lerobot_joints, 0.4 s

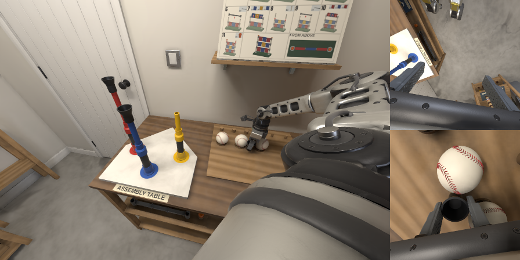R joints 54 94 -96 77 -73 48 -41, 255 -621 63, 4 1 -100, 30 -95 0, 44. L joints 160 40 -112 100 -35 108 -122, 292 177 570, 0 0 -100, 0 100 0, 110. Torso joints 479. Base. Head -43 40. Camera 102 -58 582, 56 -52 -64, -68 -73 0
{"right_j1.pos": 53.6, "right_j2.pos": 94.4, "right_j3.pos": -95.8, "right_j4.pos": 77.4, "right_j5.pos": -73.3, "right_j6.pos": 48.0, "right_j7.pos": -41.4, "right_grip.pos": 40, "left_j1.pos": 159.8, "left_j2.pos": 40.1, "left_j3.pos": -111.9, "left_j4.pos": 99.6, "left_j5.pos": -35.0, "left_j6.pos": 107.8, "left_j7.pos": -122.0, "left_grip.pos": 100, "t1.pos": 479.4, "forward.pos": 0.0, "left.pos": 0.0, "turn_left.pos": 0.0, "pan.pos": -43.0, "tilt.pos": 40.1}

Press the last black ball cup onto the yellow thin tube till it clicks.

{"right_j1.pos": 55.2, "right_j2.pos": 98.6, "right_j3.pos": -91.4, "right_j4.pos": 81.4, "right_j5.pos": -75.9, "right_j6.pos": 53.6, "right_j7.pos": -39.8, "right_grip.pos": 31, "left_j1.pos": 159.8, "left_j2.pos": 40.1, "left_j3.pos": -111.9, "left_j4.pos": 99.6, "left_j5.pos": -35.0, "left_j6.pos": 107.8, "left_j7.pos": -122.0, "left_grip.pos": 100, "t1.pos": 479.4, "forward.pos": 0.0, "left.pos": 0.0, "turn_left.pos": 0.0, "pan.pos": -42.9, "tilt.pos": 40.0}
